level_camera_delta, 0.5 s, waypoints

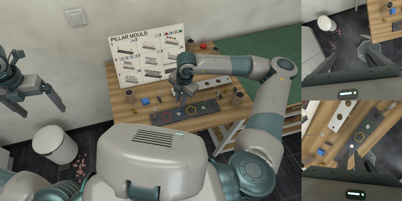R 107 768 499, 0 100 0, 70 0 -72, 22. L -419 568 346, 0 100 0, 99 0 14, 128. Base. Camera 897, -4 83 55, 100 5 0

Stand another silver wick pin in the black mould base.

R498463504500500500500 L500500500500500500500
